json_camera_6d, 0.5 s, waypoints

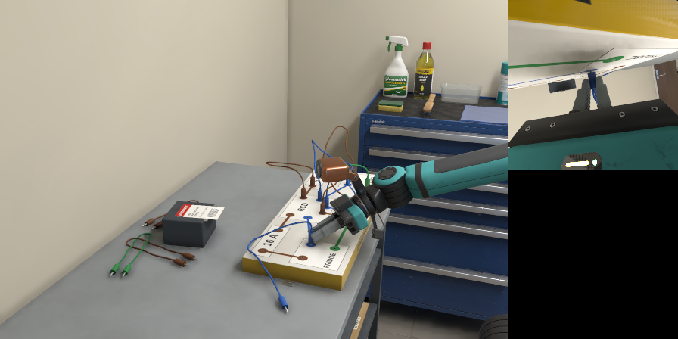R 148 157 1371, -86 51 -1, 21 35 -91, 12. Base. Camera 703, -1 -93 -35
{"arm": {"position": [0.148, 0.157, 1.371], "rotation": [0.467, 0.784, 0.409, 0.214, 0.348, -0.913], "gripper": 0.012}, "base": [0.000, 0.000, 0.000]}

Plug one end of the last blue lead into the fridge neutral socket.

{"arm": {"position": [0.149, 0.172, 1.377], "rotation": [0.481, 0.779, 0.402, 0.213, 0.342, -0.915], "gripper": 0.000}, "base": [0.000, 0.000, 0.000]}
